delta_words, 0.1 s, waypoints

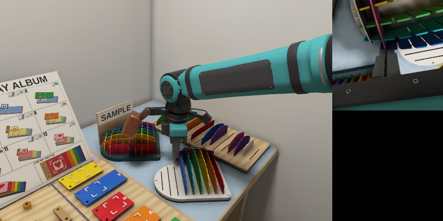R 43 454 633, 1 100 0, 7 0 -100, 1. Base. Camera 482, 1 44 90, 100 -3 0

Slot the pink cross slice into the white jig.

R tipaway 0 open 6 B500500500
